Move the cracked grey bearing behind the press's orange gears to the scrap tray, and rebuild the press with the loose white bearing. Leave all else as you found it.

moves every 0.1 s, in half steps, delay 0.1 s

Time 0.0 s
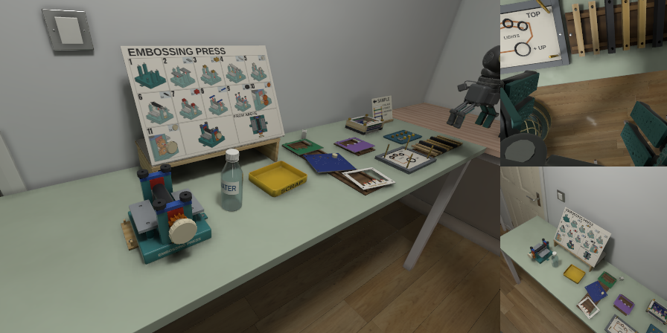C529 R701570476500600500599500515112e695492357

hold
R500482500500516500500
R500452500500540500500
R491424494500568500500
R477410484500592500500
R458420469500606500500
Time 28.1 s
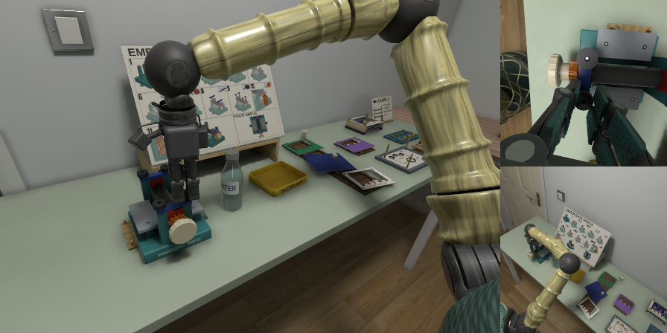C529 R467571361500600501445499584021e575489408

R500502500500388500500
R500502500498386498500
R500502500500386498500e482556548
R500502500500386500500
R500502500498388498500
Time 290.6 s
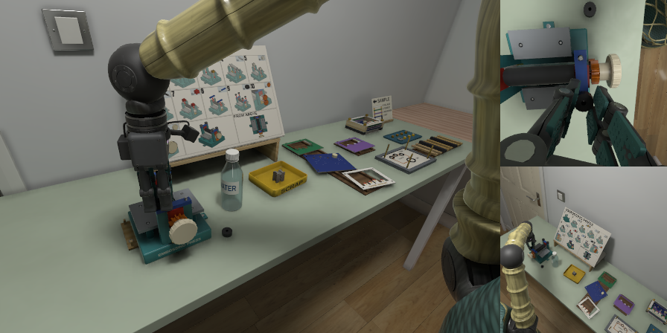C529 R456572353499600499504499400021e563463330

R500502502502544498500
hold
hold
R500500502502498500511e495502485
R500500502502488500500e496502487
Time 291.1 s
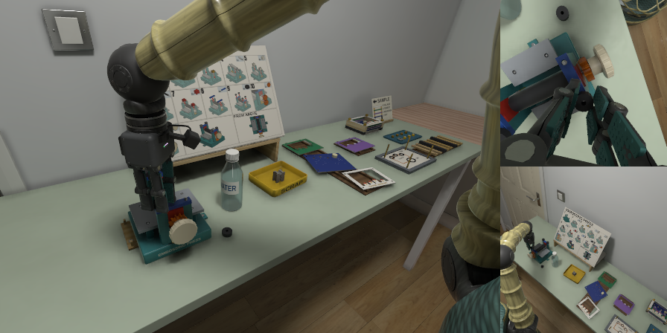C529 R456572354499600499484499401022e561464323

R500498500502446500500
R500498498502402500500e518494588
R502500500500384500500
R500500498500382498500e517504619
R500500498500382498500
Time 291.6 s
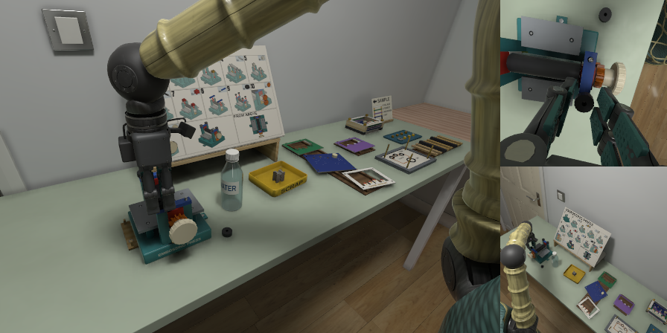C529 R456572354500600500562500421032e565464344

R500500498500380500500e511520618
R500500500498382500500
R500498500498384500500e504534613
R500500498500382500500
R500500500500382500500e496544602
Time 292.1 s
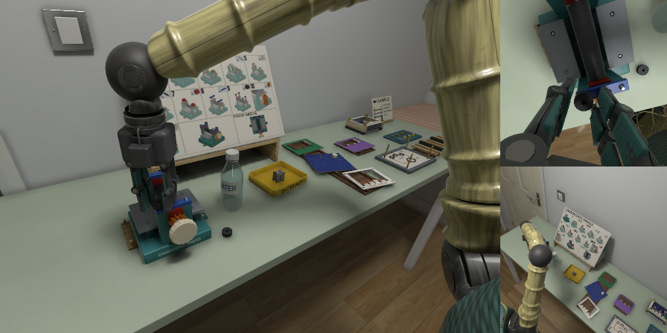C529 R456572353500600500597500522032e567471374

R500500500500384500500
R500500500500384500500e492552591
R502500498500382500500
R500500500500382498500e485558578
R500502500500382498500
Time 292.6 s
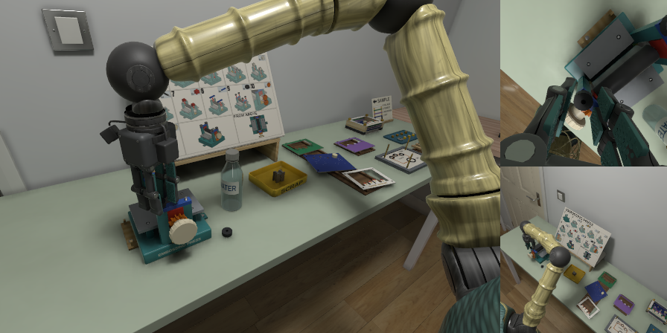C529 R456572353500600500523500597032e564485398

R498502498500384500500
R500500498500396500500
R502498498500408500500
R500500498500408500500
R500502500500400498500
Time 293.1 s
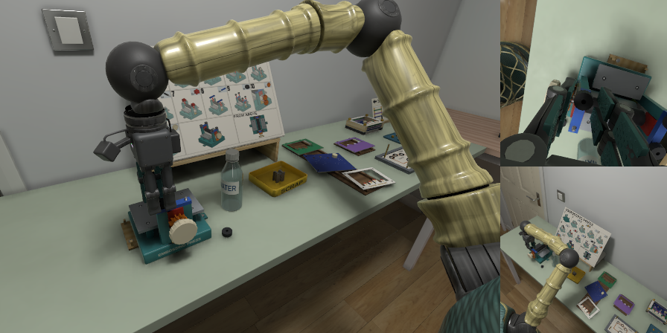C529 R456572353500600500432500573032e561497410

R500500500500392498500e483548540
R500500498500390500500
R500500500498392500500
R500500498500394500500e485544529
R500500498500392500500
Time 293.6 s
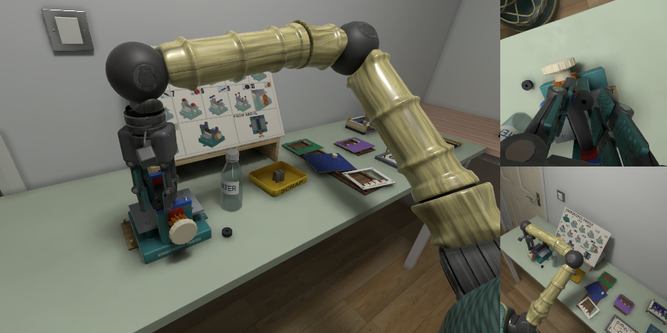C529 R456572353500600500402500481032e557509419

R500502498500392500500e484544525
R500500500500392500500
R500500500500394500500
R500500498500394500500e485538519
R502500498500392500500
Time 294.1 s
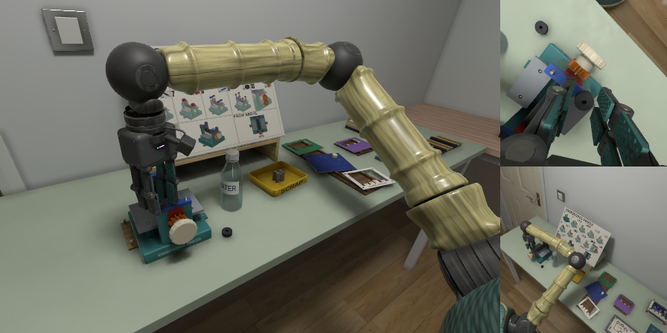C529 R456572353500600500465500406032e553519425

R500502500500392500500e484538515
R500500498500408500480
R500500498500452500500
R500500500500502500500
R500500500500554500500e505486495
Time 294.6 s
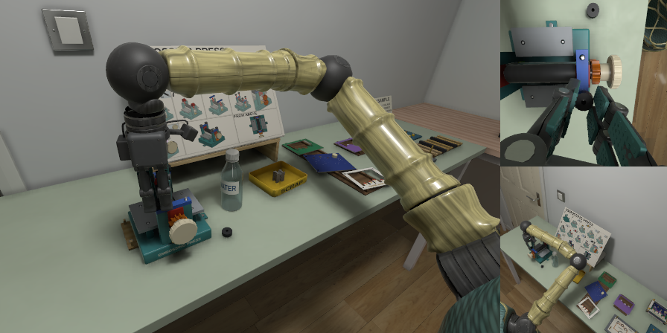C529 R456572353500600500523500403021e551525427

R500502500500592498500
R500502500500606498500e512466486
R500502500500608500500
R500500500500608500500e513466483
R502500500500608500500
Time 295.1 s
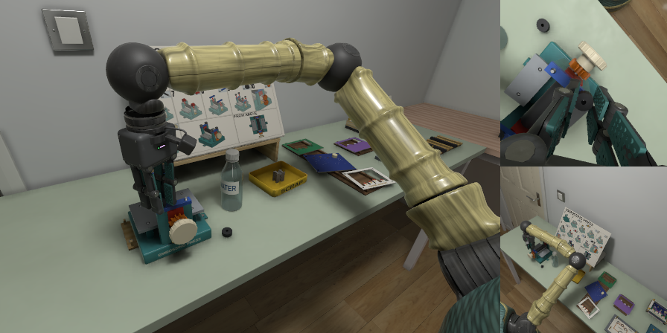C529 R456572353500600500435500424021e554516423

R500500500500610500500e514462477
R500500500502608498500
R500500498500608500500e514458473
R500500498500608500500
R500500498500608498500e512456467
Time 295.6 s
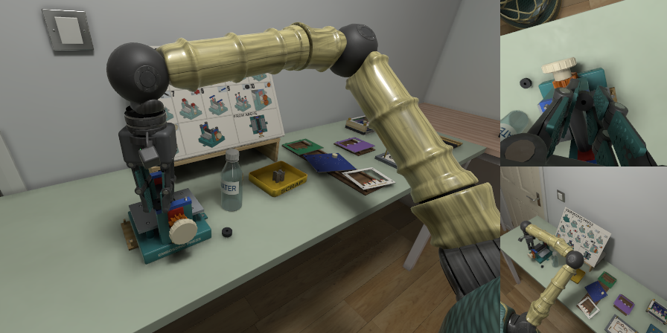C529 R456572353500600500401500517021e558505416

R500500498500610500500
R500500500502612500500e513454461
R500500498502612498500
R500502500500614498500
R500502498500616500500e515448445
